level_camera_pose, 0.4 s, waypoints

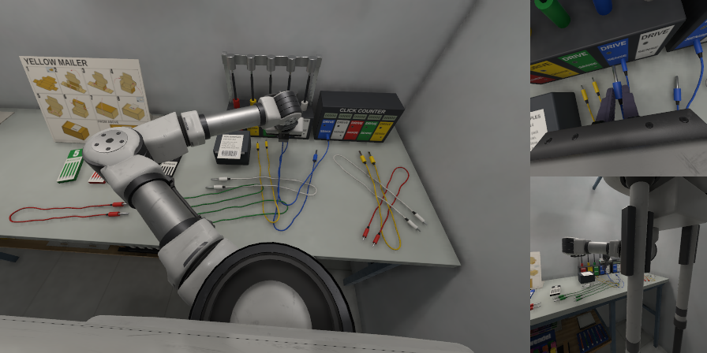R 65 493 536, 6 86 50, 100 -1 -9, 14. Base. Head 4 54. Camera 578, 0 81 59, 100 0 0
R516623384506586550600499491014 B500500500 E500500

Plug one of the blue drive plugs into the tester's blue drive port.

R516623387505586551600499492000 E499500
